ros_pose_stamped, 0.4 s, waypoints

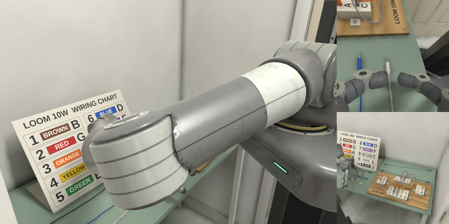R 275 -297 54, -67 -19 -72, -40 91 12, 14, tips 0 -19 158, 30 125 157, 0 17 160, -30 124 157. Base. Camera 464 377 562, -27 -88 -38, -96 29 1
pose: {position: {x: 0.2754, y: -0.2974, z: 0.0542}, orientation: {x: 0.212, y: -0.903, z: 0.019, w: 0.373}}
gripper: {position: 0.0136}
thumb: {thumb_x: 0.0000, thumb_y: -0.0195, thumb_z: 0.1578}
index: {index_x: 0.0303, index_y: 0.1246, index_z: 0.1570}
middle: {middle_x: 0.0000, middle_y: 0.0174, middle_z: 0.1603}
ring: {ring_x: -0.0303, ring_y: 0.1244, ring_z: 0.1572}
base: {forward: 0.0000, left: 0.0000, turn_left: 0.000}

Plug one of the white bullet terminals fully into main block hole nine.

pose: {position: {x: 0.2520, y: -0.3093, z: 0.0073}, orientation: {x: 0.203, y: -0.906, z: 0.015, w: 0.371}}
gripper: {position: 0.0133}
thumb: {thumb_x: 0.0000, thumb_y: -0.0190, thumb_z: 0.1577}
index: {index_x: 0.0303, index_y: 0.1248, index_z: 0.1574}
middle: {middle_x: 0.0000, middle_y: 0.0171, middle_z: 0.1602}
ring: {ring_x: -0.0303, ring_y: 0.1245, ring_z: 0.1576}
base: {forward: 0.0001, left: 0.0000, turn_left: 0.000}
